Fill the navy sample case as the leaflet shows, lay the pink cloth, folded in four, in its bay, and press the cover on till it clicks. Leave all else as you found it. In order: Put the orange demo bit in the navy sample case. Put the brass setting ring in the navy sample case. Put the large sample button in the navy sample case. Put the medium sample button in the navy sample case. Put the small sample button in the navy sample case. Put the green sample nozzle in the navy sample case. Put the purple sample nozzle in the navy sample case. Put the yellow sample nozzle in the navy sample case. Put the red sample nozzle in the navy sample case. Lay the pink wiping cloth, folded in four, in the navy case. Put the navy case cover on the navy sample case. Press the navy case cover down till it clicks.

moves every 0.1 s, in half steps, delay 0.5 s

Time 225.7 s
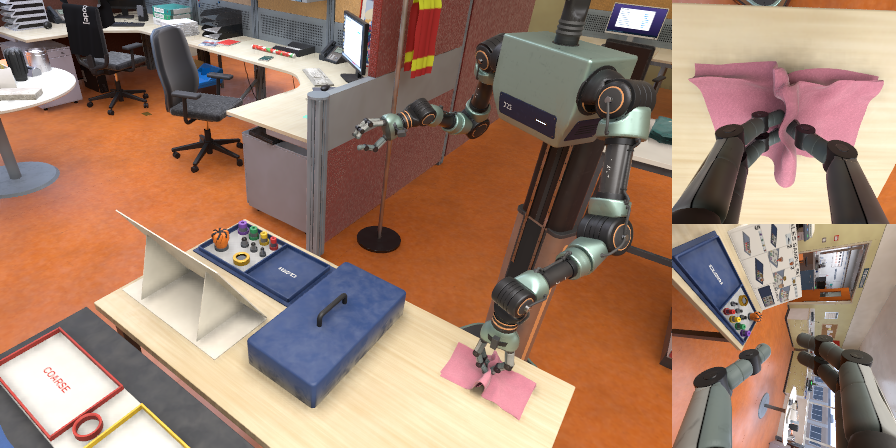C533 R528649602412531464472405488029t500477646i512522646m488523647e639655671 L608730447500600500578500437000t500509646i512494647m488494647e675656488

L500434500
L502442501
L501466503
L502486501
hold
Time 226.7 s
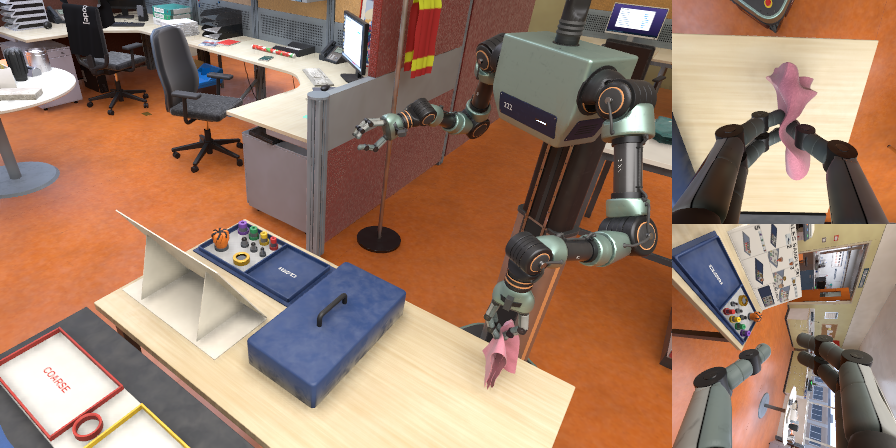C533 R528649602412531464472405488029t500477646i512522646m488523647e639655671 L609701447500600500578500437000t500509646i512494647m488494647e681650478

hold
hold
hold
hold
hold
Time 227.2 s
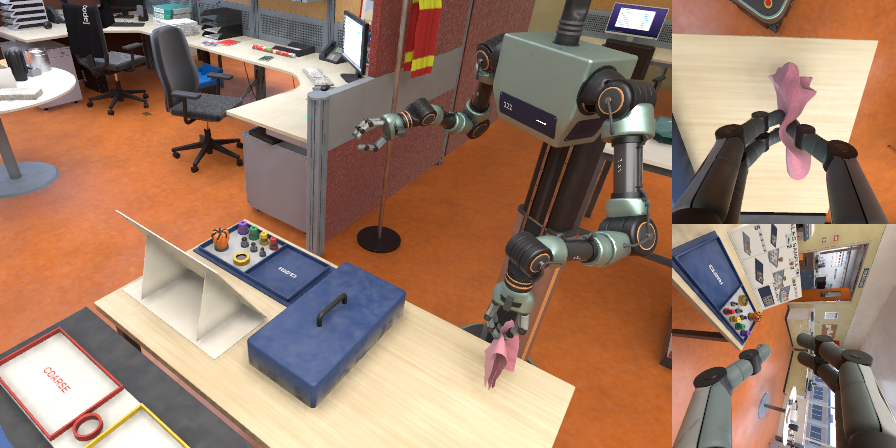C533 R528649602412531464472405488029t500477646i512522646m488523647e639655671 L608701447500600500578500437000t500509646i512494647m488494647e681650478

hold
hold
L503494499500502500500
L511478481500514500500
L521460461500526500500
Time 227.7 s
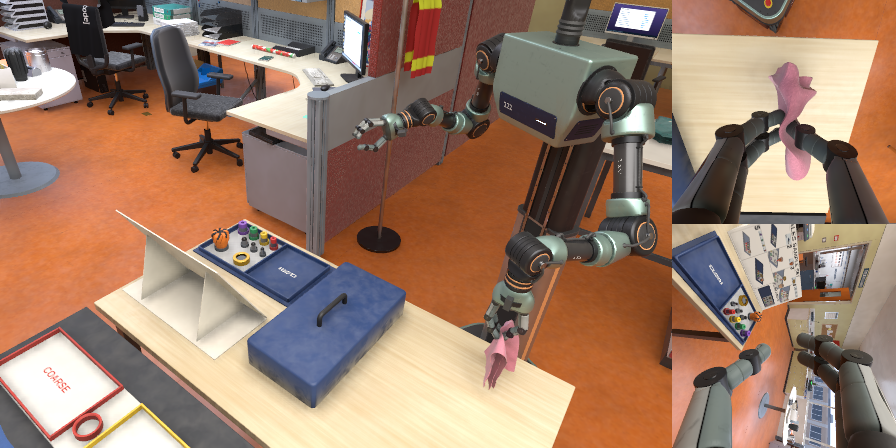C533 R528649602412531464472405488029t500477646i512522646m488523647e639655671 L608701447500600500578500437000t500509646i512494647m488494647e681650478

L529444444500536500500
L534434434500544500500
L538430429500548500500
L538430429500548500500
L538428431500548500500
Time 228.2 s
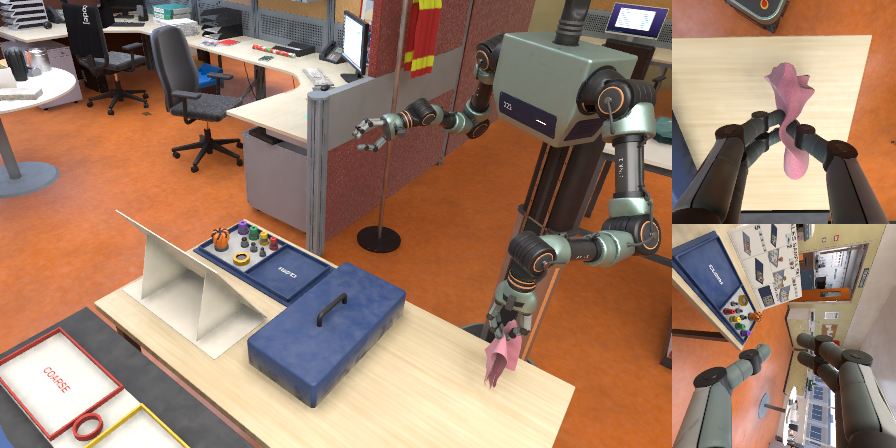C533 R528649602412531464472405488029t500477646i512522646m488523647e639655671 L610697443500600500571500430000t500509646i512494647m488494647e683647474

L536432434500546500500
L531440443500540500500
L526446450500534500500
L521458461500528500500
L516468472500520500500
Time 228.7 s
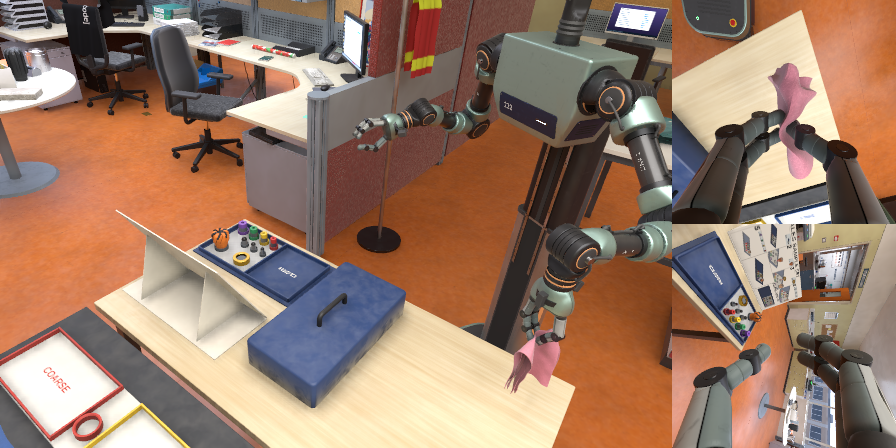C533 R529649602412531464472405488029t500477646i512522646m488523647e639655671 L620679424500600500535500406000t500509646i512494647m488495647e691629458

L511482487498510499500
L505492498498504499500
hold
hold
hold
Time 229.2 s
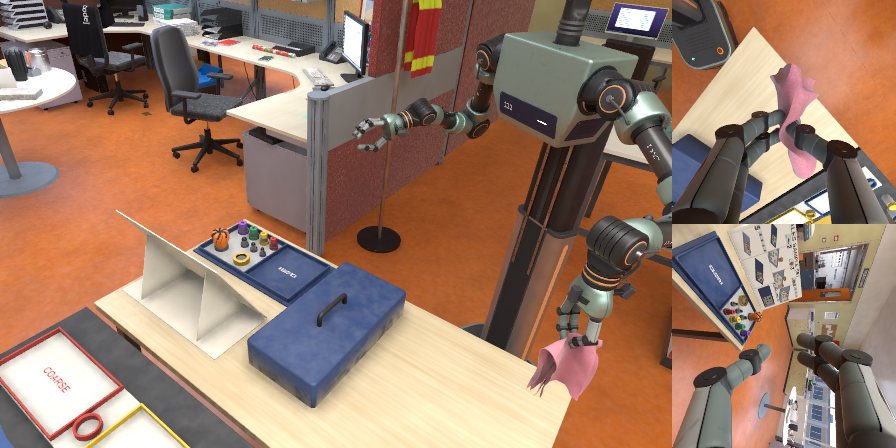C533 R528649602412531464472405488029t500477646i512522646m488523647e639655671 L626667411500600501506501400000t500509645i512494647m488495647e693617452

hold
hold
hold
B501499499
B506497492
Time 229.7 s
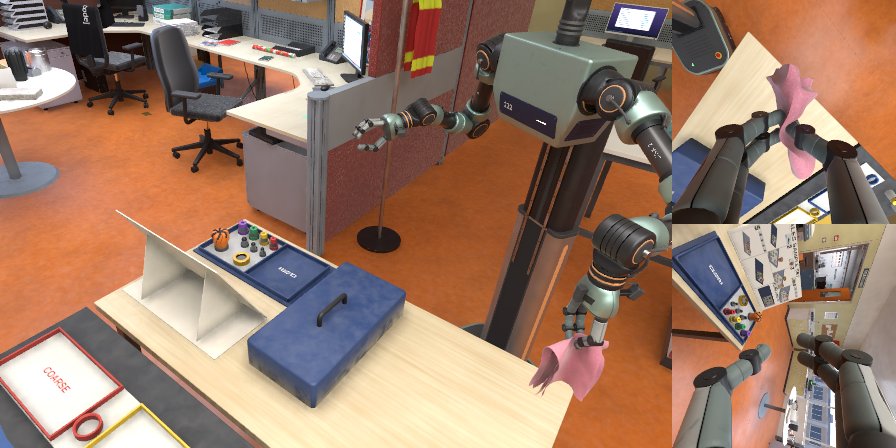C533 R528649602412531464472405488029t500477646i512522646m488523647e639655671 L626666410500600500505500400000t500509645i512494647m488495647e693617452

B515493480
L496498505500500500500 B525487467
B534482456
B541478446
B546474438
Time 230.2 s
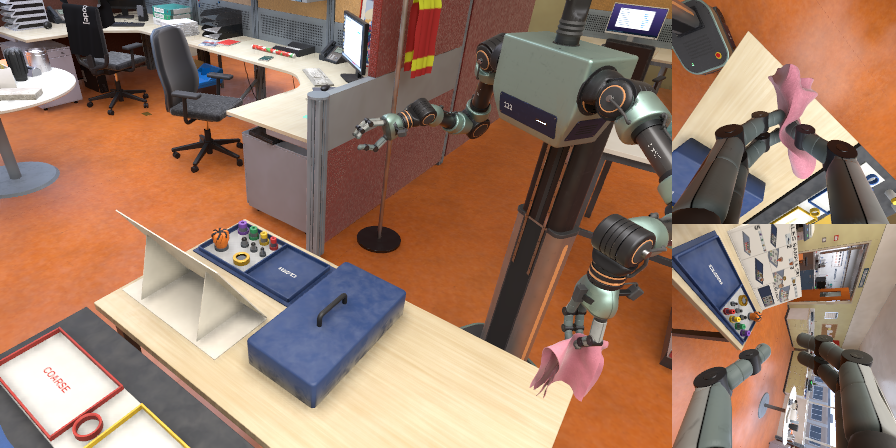C533 R528648603411531465472405488029t500477646i512522646m488523647e639655671 L624666411500600500504500400000t500509645i512494647m488495647e691617452

B552470429
B554469427
B556468424
B557467423
B556468423
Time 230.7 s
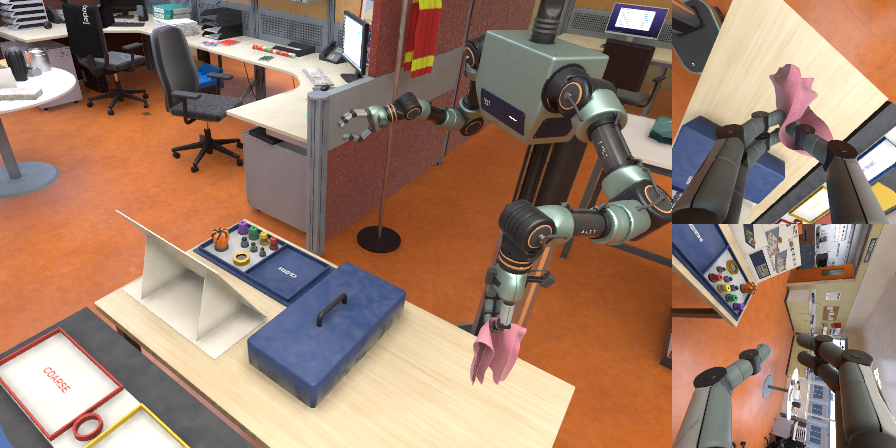C533 R512648631407531481470405493029t500477646i512522646m488523647e633655679 L573666425500600500486500401000t500509645i512494647m488495647e646617454

B552470428
B548472434
B543476443
B536480451
B527485462
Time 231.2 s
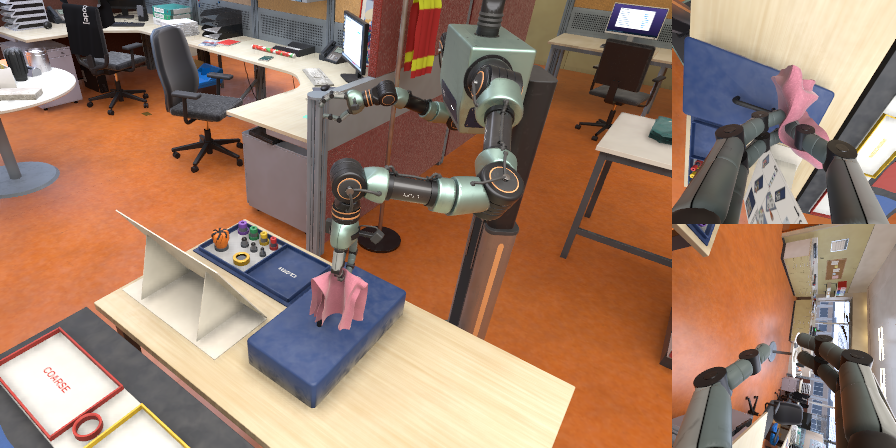C533 R497649681405531508469405502029t500477646i512522646m488523647e627655693 L498666466500600500459500409000t500509645i512494647m488495646e577617473

B519490473
B510495486
hold
hold
hold
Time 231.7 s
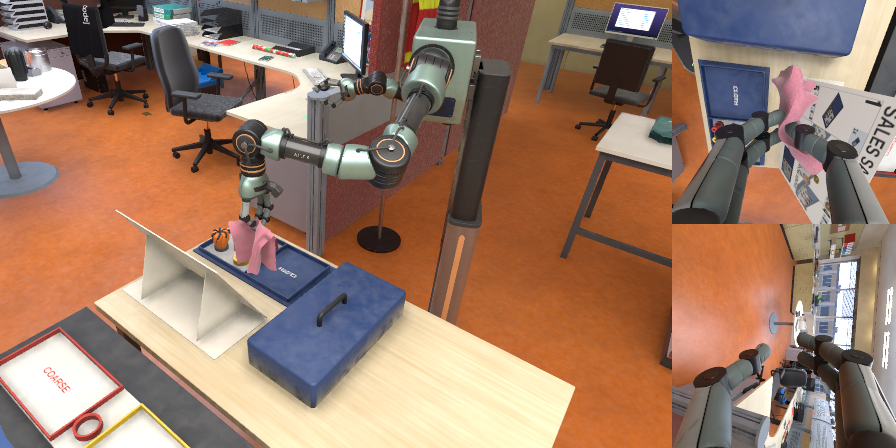C533 R495649717408531526470405508029t500477646i512522646m488523647e626655703 L455666506501600500443500418000t500509645i512494647m488495646e538616494

hold
L498498506
hold
hold
hold
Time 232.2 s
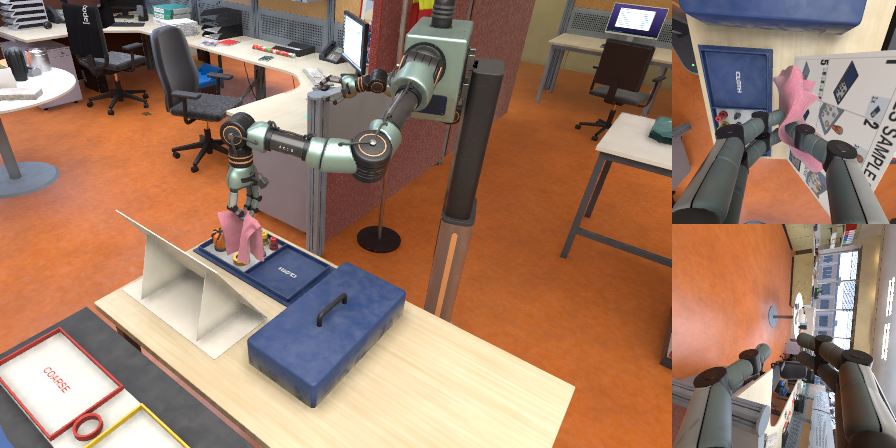C533 R497648723409531529471405509029t500477646i512522646m488523647e626655705 L449666513500600500440500420000t500509645i512494647m488495646e527616502

hold
hold
hold
hold
hold
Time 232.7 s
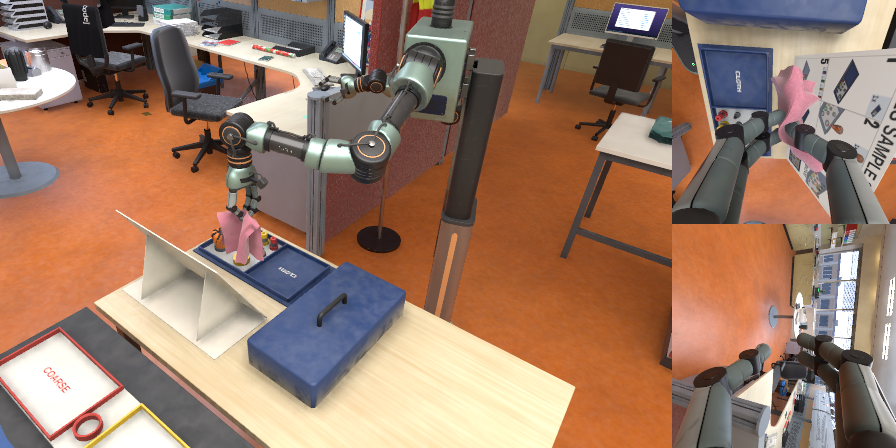C533 R496649723409531529470405509029t500477646i512522646m488523647e625655705 L448666513500600500440500420000t500509645i512494647m488495646e527617502

hold
hold
hold
hold
hold
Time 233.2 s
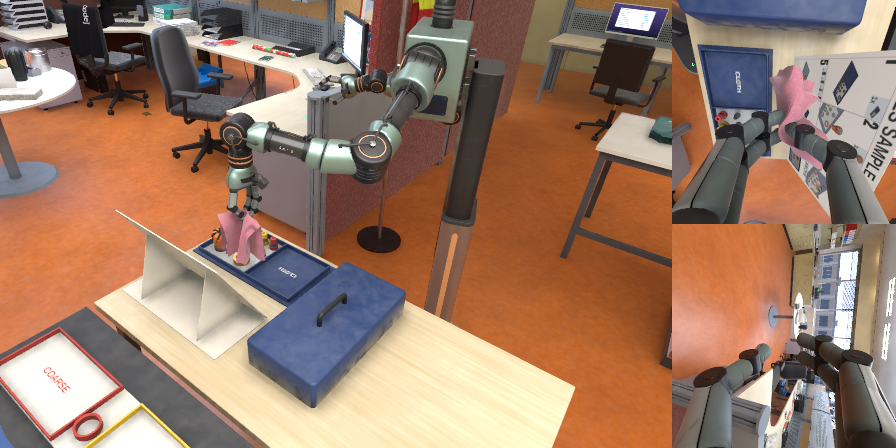C533 R496649723409531529470405509029t500477646i512522646m488523647e625655705 L449666513500600500440500420000t500509645i512494647m488495646e527617502

hold
hold
hold
hold
hold
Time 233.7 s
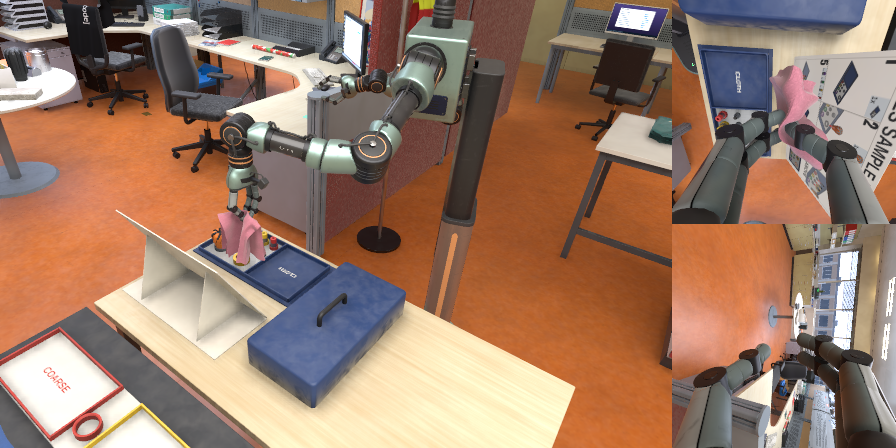C533 R497649723409531529471405509029t500477646i512522646m488523647e625655705 L449666513500600500440500420000t500509645i512494647m488495646e527617502

hold
hold
hold
hold
hold
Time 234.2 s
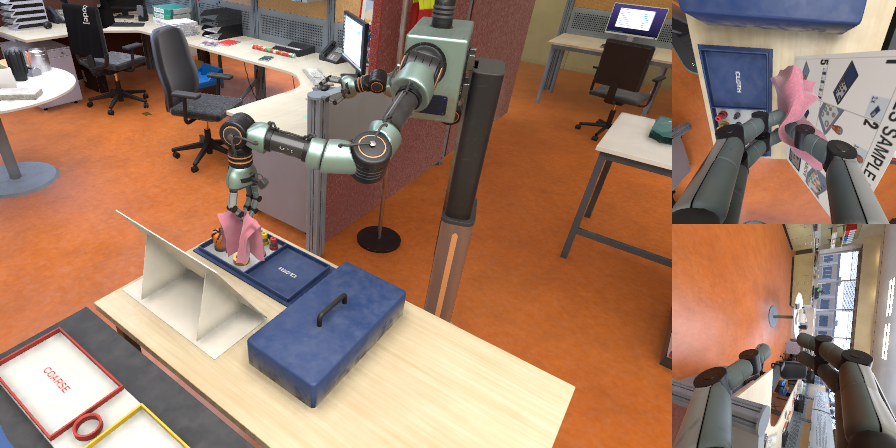C533 R496649723409531529471405509029t500477646i512522646m488523647e625655705 L449666513500600500440500420000t500509645i512494647m488495646e527617502

hold
hold
hold
hold
L504526501
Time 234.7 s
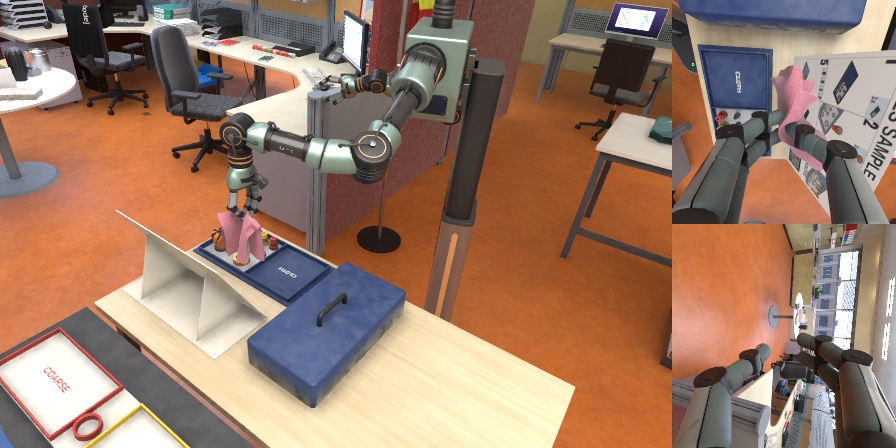C533 R496649723409531529471405509029t500477646i512522646m488523647e625655705 L449666513500600500440500420000t500509645i512494647m488495646e527617502

L503556503
L505582504
L506592502
L506598502
L505596504
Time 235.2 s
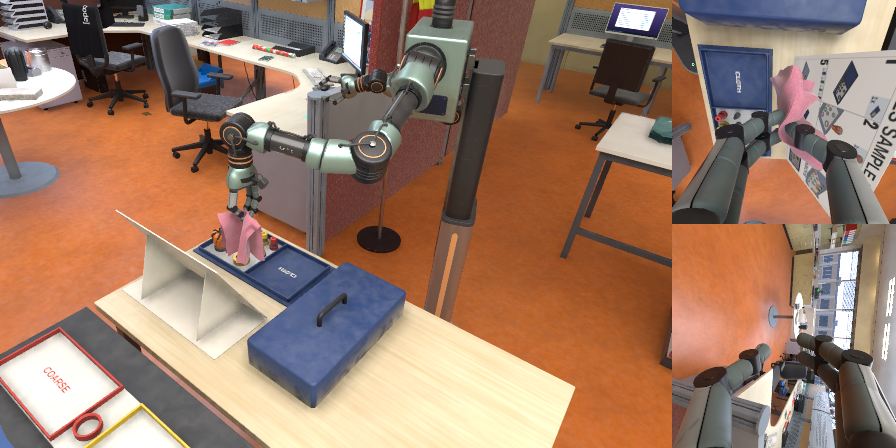C533 R497649723409531529471405509029t500477646i512522646m488523647e625655705 L449668513500600500440500420000t500509645i512494647m488495646e527618503

L507590505
L506574506499502502500
L516552521497502503500
L530530536
L538520543497500503500
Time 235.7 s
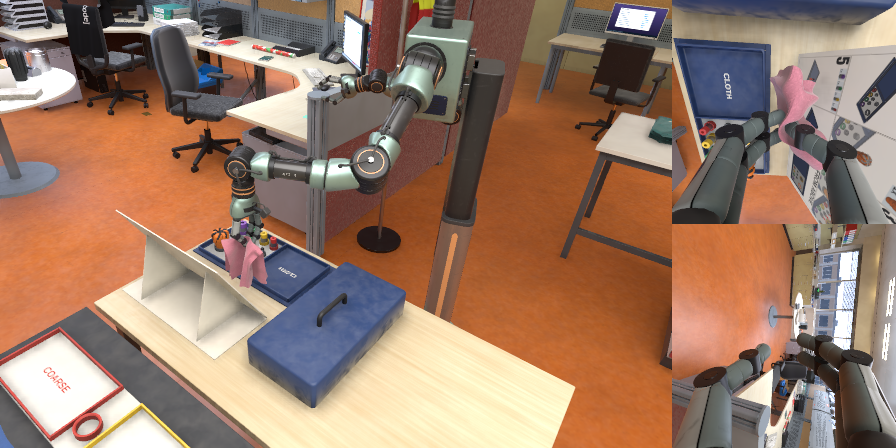C533 R496649723409531529471405509029t500477646i512522646m488523647e625655705 L449693514501600500440501420000t500509645i512494647m488495646e529631511

L539518546496500505500
L538518548491500507500
L537520550488500510500
L537522550485500512500
L539522550485500512500
